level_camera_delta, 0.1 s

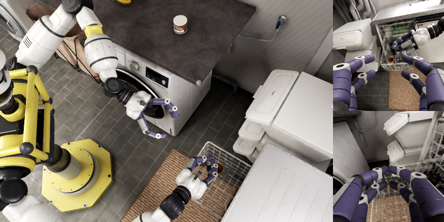R 108 1379 420, 55 46 70, 75 10 -65, 0, tips 29 -12 234, 29 11 234, -29 15 235, -29 -16 235. L -94 1230 590, 78 50 -39, -53 18 -83, 93, tips 29 60 233, 29 -59 233, -29 -59 233, -29 59 233. Camera 1644, -7 88 48, 100 8 0

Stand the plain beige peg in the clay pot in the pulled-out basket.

R523534504494506496500t500501500i500498499m500494498r500505498 L500499500500500500527t500514502i500486502m500486502r500514502
